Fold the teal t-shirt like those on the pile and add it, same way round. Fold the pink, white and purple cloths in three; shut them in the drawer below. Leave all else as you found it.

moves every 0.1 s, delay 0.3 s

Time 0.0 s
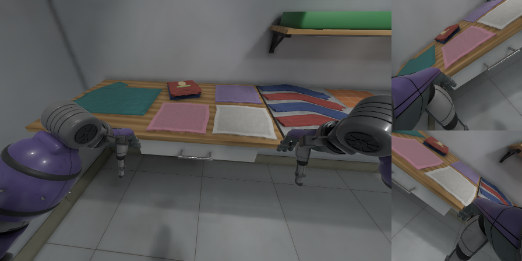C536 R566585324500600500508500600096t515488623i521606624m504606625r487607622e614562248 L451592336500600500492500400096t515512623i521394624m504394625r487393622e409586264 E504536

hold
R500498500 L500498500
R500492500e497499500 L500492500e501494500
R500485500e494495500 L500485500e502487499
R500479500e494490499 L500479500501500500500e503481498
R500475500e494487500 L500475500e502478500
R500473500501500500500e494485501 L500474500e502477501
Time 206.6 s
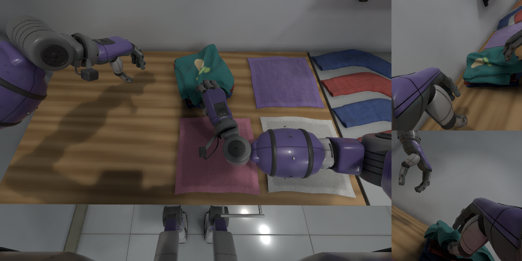C565 R506609327469562572488422562029t514525625i521569625m504569626r487569622e595576265 L456594339509599514446517418040t515481625i521426626m504426626r487425622e390563256 E500566

R505500489
R505499488
R505499488
R504498488t501499500i500501500r500501500e505497497
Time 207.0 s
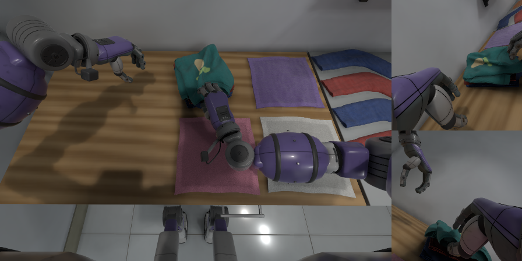C565 R508609324469562572488422562030t514524625i521569625m504570626r487570622e596576263 L456594339509599514446517418040t515481625i521426626m504426626r487425622e390563256 E500566

R505496487499501498500
R505494487497502496500t500498500i500502500m500502500r500502500
R504492488495502495500t500498500
R503488489495503494500t500498500i500502500m500502500r500502500
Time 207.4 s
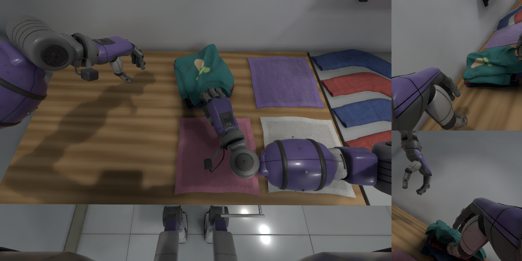C565 R510609318470562572488422562030t515524625i521570625m504570626r487570622e599576261 L456594339509599514446517418040t515481625i521426626m504426626r487425622e390563256 E500566

R503485490495503494500t500498500i500502500m500502500r500502500
R503485491495503494500t500498500
R503486493496503495500t500497500i500502500m500502500r500502500
R502488494496502496500t500498500
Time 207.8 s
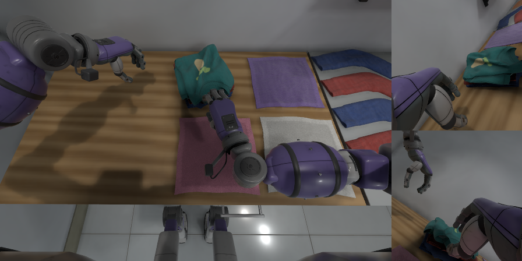C565 R511605313477569569485428567035t515522625i521572625m504572626r487572622e601574260 L456594339509599514446517418040t515481625i521426626m504426626r487425622e390563256 E500566

R500493496
hold
R500500500
hold
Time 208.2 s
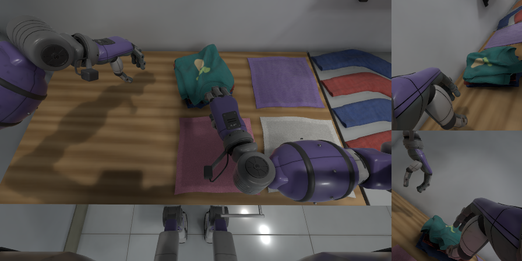C565 R513599310484574565483433572039t515520625i521574625m504574626r487574622e601574260 L456594339509599514446517418040t515481625i521426626m504426626r487425622e390563256 E500566

hold
Lt515494500i500490500m500495501r500499500
Lt540475493i502464495m500474503r500487502
Lt551454478i504446483m500451497r498463498
Lt536439462i505450476m500437482r496445486
Lt501438455i503471481m501448473r496449476
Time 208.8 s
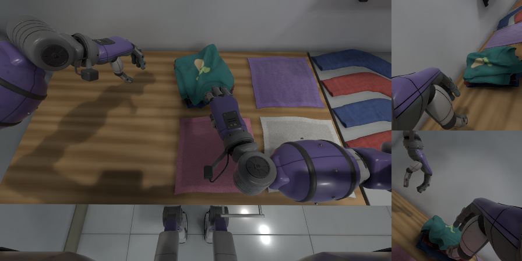C565 R513599310484574565483433572040t515520625i521574625m504574626r487575622e601574260 L456594339509599514446517418041t519480625i521423626m504425626r487425622e390563256 E500566

Lt486459470r498469479
Lt489484488i501493492
Lt492496499r500495495
L501500501t496498500
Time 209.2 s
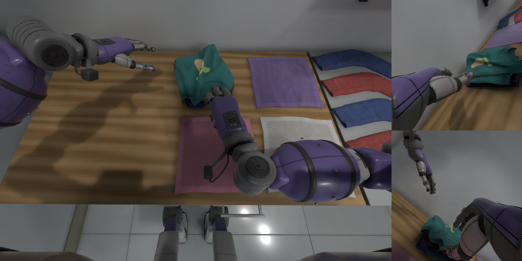C565 R513599310484574565483433572040t515520625i521574625m504574626r487575622e601574260 L456594339509599514446517418040t572415588i526364604m504357612r483369610e390563256 E500566

L508501505501501499500
L517502511501502499500
L523503515501503499500
L525502516502503498500t501500500
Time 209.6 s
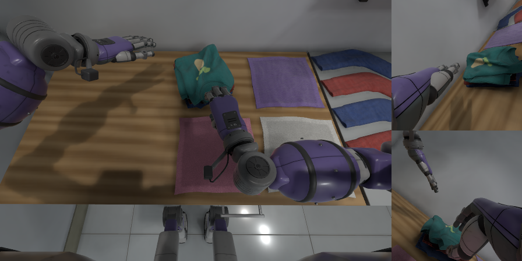C565 R513599310484574565483433572040t515520625i521574625m504574626r487575622e601574261 L456594339509599514446517418030t557397575i527357597m505346602r483355598e390563256 E500566

L527504517502504498500
L528504518502504498500t499500500
L530505519503504498500t497499500
L530505520503504498500
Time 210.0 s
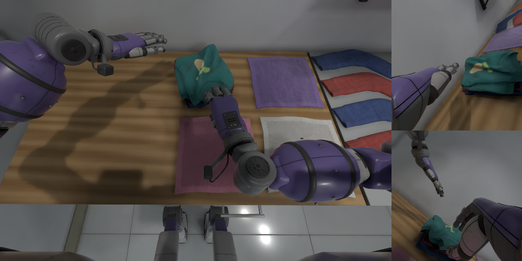C565 R513599310484574565483433572040t515520625i521574625m504574626r487575622e601574260 L464595344512598516443520420030t556396575i527357596m505346602r483355597e397568263 E500566

L530506520503505498500t499499500
L530507520503505498500t501500500
L529508519503504497500
L528508518503504497500t499500500
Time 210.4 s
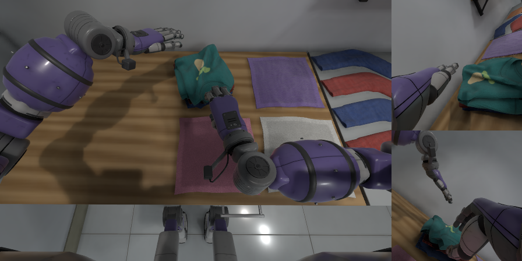C565 R513599310484574565483433572040t515520625i521574625m504574626r487575622e601574261 L477597352516597518439524425029t554396575i527357596m505346602r483355597e407572271 E500566

L527508517503505497500t500500499
L526509517503506497500t501500500
L523510516503505498500t501500500
L521511514503505498500
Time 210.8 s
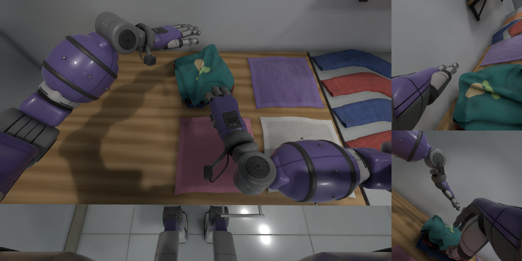C565 R513599310484574565483433572040t515520625i521574625m504574626r487575622e601574261 L489601361520596520435529430029t555396575i527357596m505346602r483355597e417574278 E500566

L518510512504505497500
L515511510503505497500t501500500
L511512507503505497500
L509511505503505497500t499500500
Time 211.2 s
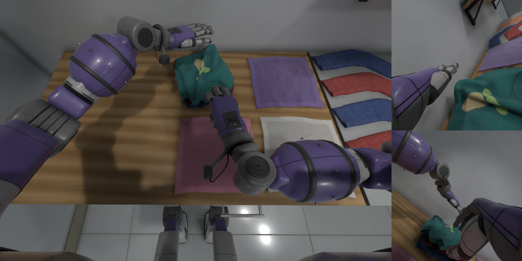C565 R513599310484574565483433572040t515520625i521574625m504574626r487575622e601574260 L500604367525594522430534436029t556396574i527357596m505346602r483355597e427575283 E500566

L505512504502504498500t497499500
L503511503501502499500t496499500
L502513502501501500500t499500500
L503513500
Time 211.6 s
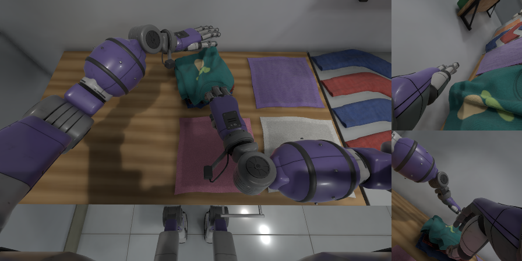C565 R513599310484574565483433572040t515520625i521574625m504574626r487575622e601574260 L505609371531592524427539443030t557397574i527357596m505346602r483355597e432575285 E500566

L503513500
L501513501
L501514501
L501514500
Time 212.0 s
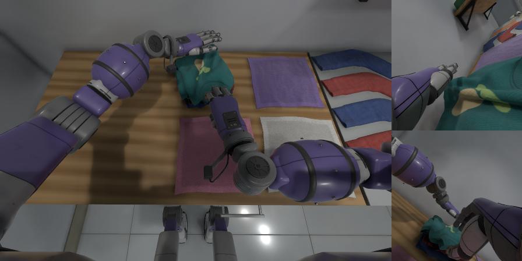C565 R513599310484574565483433572040t515520625i521574625m504574626r487575622e601574260 L507614371533591524426541446029t555396574i527357596m505346602r483355597e435576285 E500566

L501512500
L500511501
L500510501
L501509500
